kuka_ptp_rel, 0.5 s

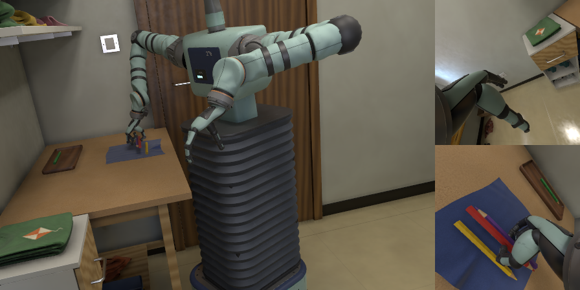R joints -24 106 -31 132 33 -44 116, 199 -434 31, -29 13 -95, 85 -43 -31, 10, tips 14 23 90, 15 55 91, 5 38 53. L joints -7 100 5 127 83 -59 63, 407 385 225, 0 0 -100, -100 0 0, 81, tips 13 10 103, 18 -89 104, 3 -89 105. Torso joints 273. Base. Camera 904 1110 534, -56 -76 -32, -78 62 -11

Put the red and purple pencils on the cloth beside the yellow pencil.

R: PTP_REL {A1 -0.50, A2 0.13, A3 -0.21, A4 0.63, A5 -0.78, A6 -0.36, A7 1.12}
R: GRIP(0.0)
